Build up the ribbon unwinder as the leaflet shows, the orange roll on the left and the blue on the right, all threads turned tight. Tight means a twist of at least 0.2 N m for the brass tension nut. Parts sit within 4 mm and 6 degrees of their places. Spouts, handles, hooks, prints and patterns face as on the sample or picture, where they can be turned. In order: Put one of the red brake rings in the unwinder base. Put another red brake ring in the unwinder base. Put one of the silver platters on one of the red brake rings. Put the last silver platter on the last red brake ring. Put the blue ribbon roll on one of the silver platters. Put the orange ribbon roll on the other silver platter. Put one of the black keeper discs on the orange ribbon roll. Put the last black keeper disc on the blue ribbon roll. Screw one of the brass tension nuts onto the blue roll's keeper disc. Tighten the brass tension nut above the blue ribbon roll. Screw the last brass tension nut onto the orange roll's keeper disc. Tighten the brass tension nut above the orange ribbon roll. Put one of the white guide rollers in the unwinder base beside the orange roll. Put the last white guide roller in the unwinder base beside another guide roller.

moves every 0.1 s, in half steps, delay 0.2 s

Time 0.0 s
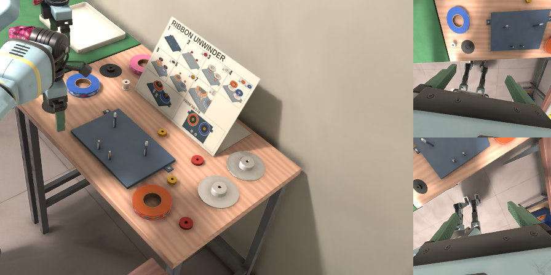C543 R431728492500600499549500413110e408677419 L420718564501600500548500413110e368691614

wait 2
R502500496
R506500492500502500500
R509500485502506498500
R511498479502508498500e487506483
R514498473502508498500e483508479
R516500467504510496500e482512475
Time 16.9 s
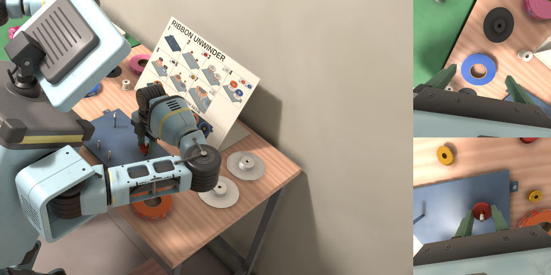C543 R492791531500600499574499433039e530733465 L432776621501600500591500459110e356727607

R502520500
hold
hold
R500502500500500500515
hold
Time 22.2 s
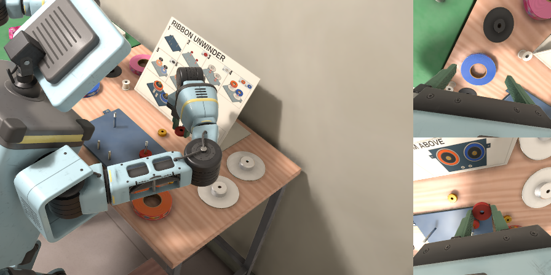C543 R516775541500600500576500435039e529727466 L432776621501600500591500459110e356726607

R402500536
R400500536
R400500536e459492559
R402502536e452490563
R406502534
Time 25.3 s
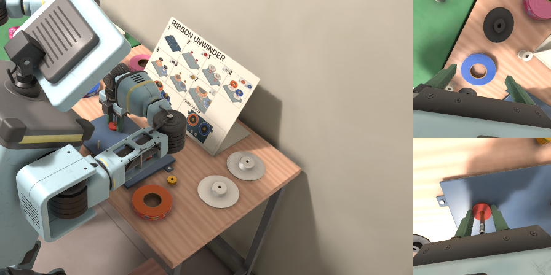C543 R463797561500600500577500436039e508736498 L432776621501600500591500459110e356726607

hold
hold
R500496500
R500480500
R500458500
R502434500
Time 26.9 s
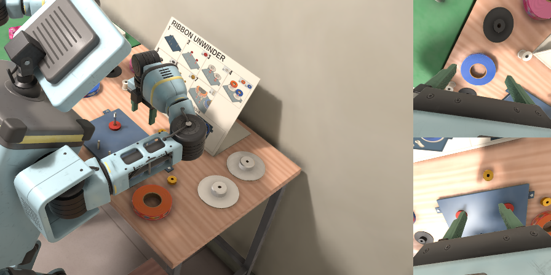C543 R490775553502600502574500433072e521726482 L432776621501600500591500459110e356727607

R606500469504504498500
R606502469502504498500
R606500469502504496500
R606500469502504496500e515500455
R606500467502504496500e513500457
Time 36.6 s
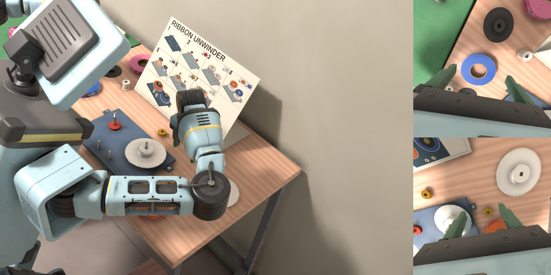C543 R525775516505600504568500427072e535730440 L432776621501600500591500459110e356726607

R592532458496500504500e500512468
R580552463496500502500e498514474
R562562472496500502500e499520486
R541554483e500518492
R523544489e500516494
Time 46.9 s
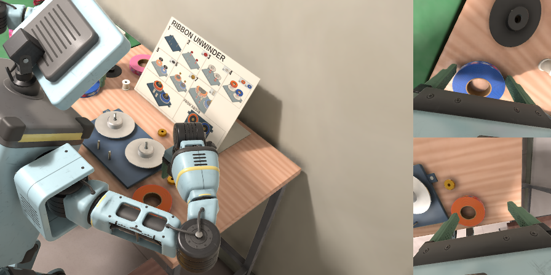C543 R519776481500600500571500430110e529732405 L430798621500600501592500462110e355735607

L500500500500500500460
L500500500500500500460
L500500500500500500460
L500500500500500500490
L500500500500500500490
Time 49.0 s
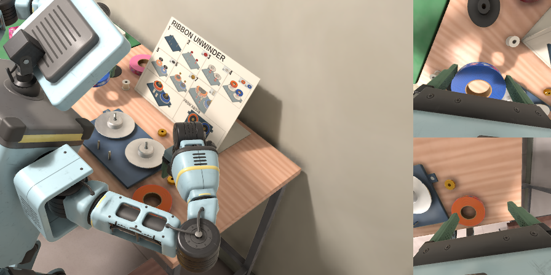C543 R519776481500600500571500430110e529731405 L443774606500600501592500462105e364724607

L567500416
L569500418
L569500418e581492475
L567500418e582488469
L567498418e578490465
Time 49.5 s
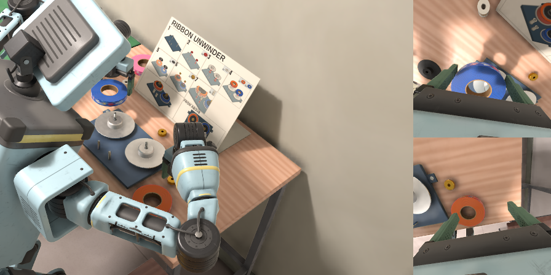C543 R519776481500600500571500430110e529732405 L461774583500600501592500462105e385723604

L567500418e582498459
L569500416e579494453
L567500416e579498447
L567500418e575502443
L565502420e572500437
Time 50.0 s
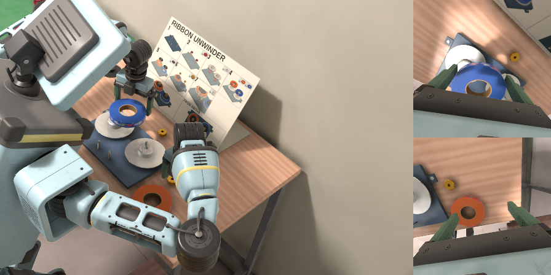C543 R519776481500600500571500430110e529731405 L479774561500600501592500462105e407721593

L561502424
L547506443
L530510462
L513506483
L504502496
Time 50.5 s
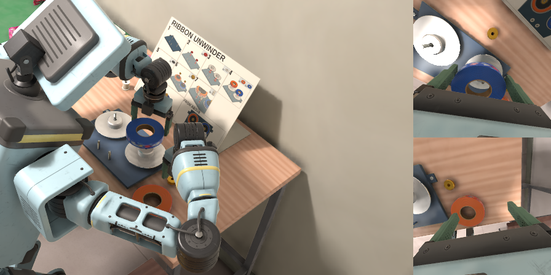C543 R519776481500600500571500430110e529731405 L495775542500600501592500462105e425721577

hold
hold
L502516498
L502534498500502500500
L502546498
L500548500
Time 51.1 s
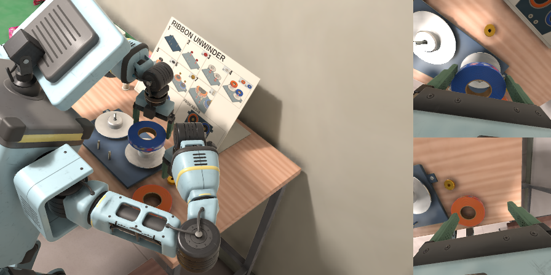C543 R519776481500600500571500430110e529731405 L496777541501600501592500462105e427723575

L500542500
L500534500
L500530500
L500526500
L498514500
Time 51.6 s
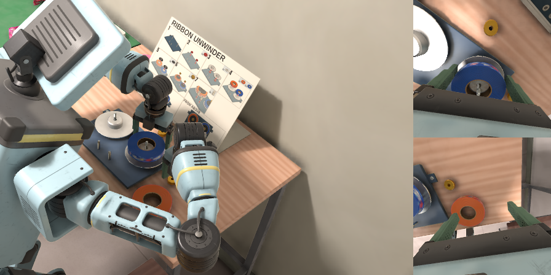C543 R519776481500600500571500430110e529731405 L496789541500600501592500461105e428729575

hold
L500500500
hold
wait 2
R492508506 L500500500500500498510
R481520515 L500496500
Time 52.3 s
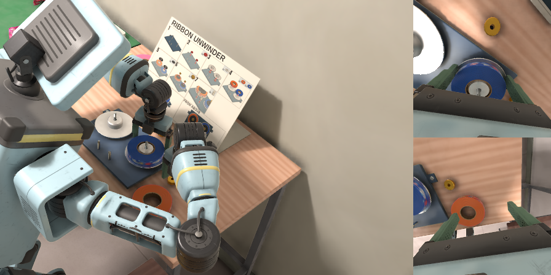C543 R519776481500600500571500430110e529731405 L496792541500600501592500461105e428731575

R470534526500498500500 L500480500
R462544534 L500458502500500500460
R460550535500498500500 L496436508500498502460
R464552530500498500500 L491424521500498502460
R473542522 L477440549500496500460
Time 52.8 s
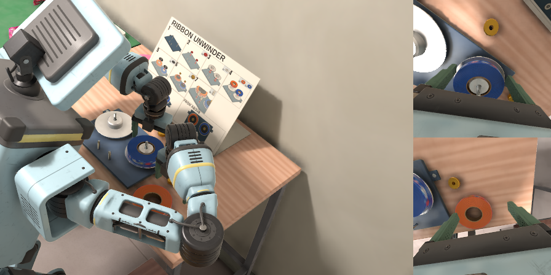C543 R514782486500600500572500431110e531733411 L496788541501600500592499461108e427728576

R485530513 L463468578500494500472
R492514506 L454488597500494500500
R498504502 L454496601500492500500
L454500599500492500500e437496550
L452502599500492502500
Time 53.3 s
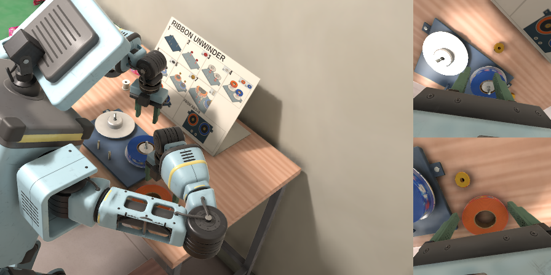C543 R508792491500600500572500431110e533737418 L489775556501600501594499465050e417722585

L452500601500492500500
L452502601500492500500
L452500601500494500500
L452500601502492502500
L454500599502492502500
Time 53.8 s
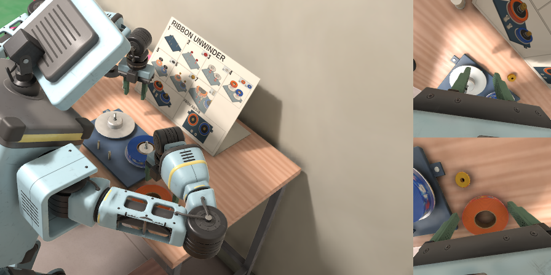C543 R508792491500600500573500431110e533737418 L476775583501600500596499472050e400723598

L454500599500492500500
L452500601500492500500
L452500601500492500500e465498512
L454500599500492500500
L454500599502492500500
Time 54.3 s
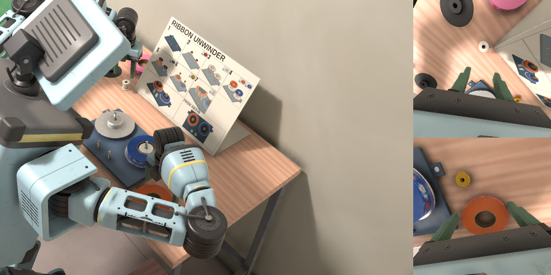C543 R508792491500600500573500431110e533737418 L463775610501600501598499479050e386725603

L454500597502494500500
L455500591500494500500
L466500572500494500500
L479500547
L489500525502498502500
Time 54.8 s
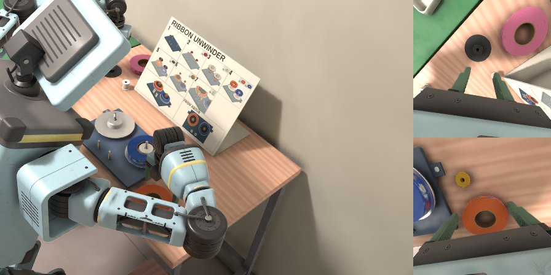C543 R508792491500600500573500431110e533737418 L451775637501600500599499485050e380726605

hold
hold
hold
hold
R500514500500496500500
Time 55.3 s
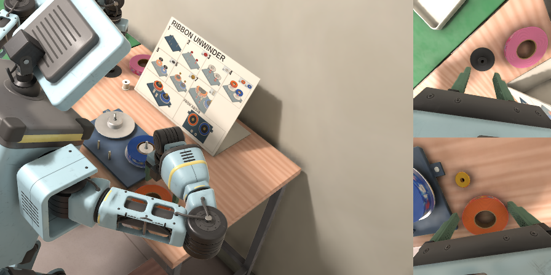C543 R508792491500600500573500431110e533737418 L447775643500600501599500487050e380726605

R500530500500494498500
R500536500
R498532500
R500520500
hold
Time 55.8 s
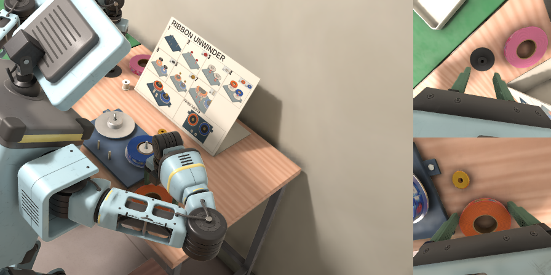C543 R508798491501600500574499433110e533739419 L448775643500600501599500487050e380726605

R500500500
R498500500500500500460
R500500500500500500460
R500500500500500500490
R500500500500500500490
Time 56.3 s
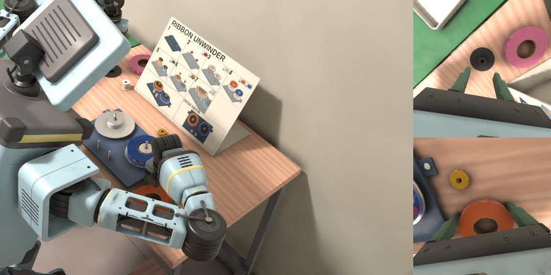C543 R508799491501600500574499433106e533740419 L448775643500600501599500487050e380726605

R500500500500500500490
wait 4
R500478500e500484502
R500454502
R496430508
R491418517
R482418535
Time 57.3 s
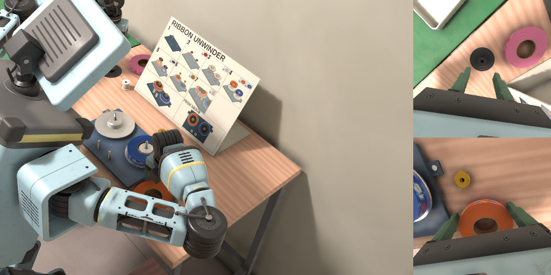C543 R508793491501600500574499433105e533738419 L448775643500600501599500487050e380726605

R473428554
R463450576500500502500e506466594
R453472591
R448488597
R448496599
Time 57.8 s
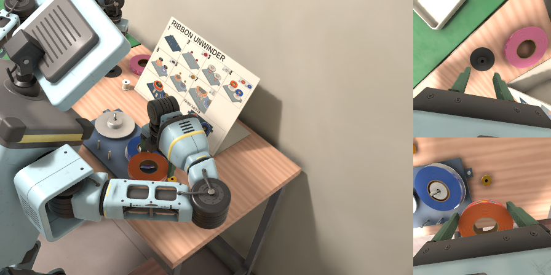C543 R501775505500600500574500433105e535729434 L448775643500600501599500487050e380726605

R448500599
R448500599
R448500599e458490605
R450502599e452492599
R450500599e444494598
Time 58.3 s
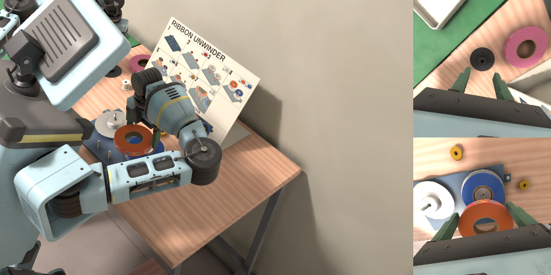C543 R487774532500600499574499433105e530727465 L448775643500600501599500487050e380726605

R450502599e438498594
R450502597e435498584
R453504591
R466508570
R477514547
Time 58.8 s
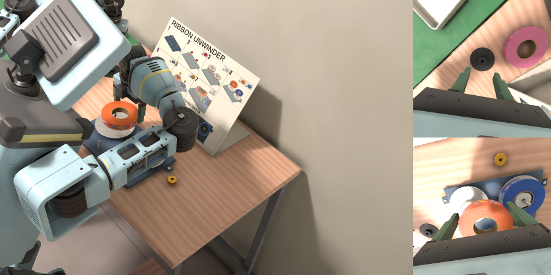C543 R473774558500600499574499433105e514726491 L448775643500600501599500487050e380726605

R491510523
hold
R502500500
hold
R500502500
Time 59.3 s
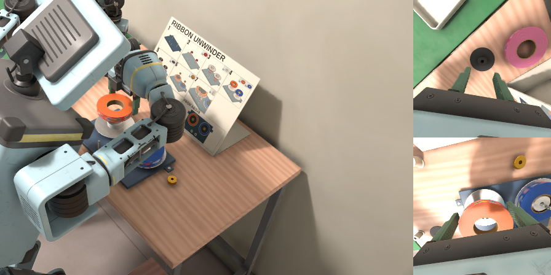C543 R469776567500600500574500433105e506727500 L448775643500600501599500487050e380726605

R500516500498500500500
R502532500
R502544500
R500548500
R500542500
R500536500e502512498
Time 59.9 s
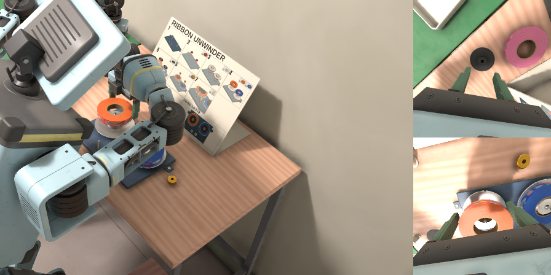C543 R469782567500600499574499433105e506731500 L448775643500600501599500487050e380726605

R500530500
R500524500
R498514500
hold
R500500500
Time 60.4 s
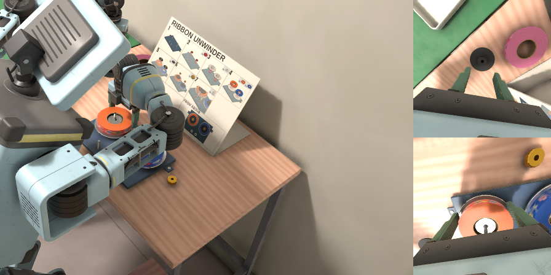C543 R469792567500600499574499433105e506735500 L448775643500600501599500487050e380726605

hold
R500502500500500500510 L500504500
L500518500
R500498500 L500536500
R500480500 L500558500
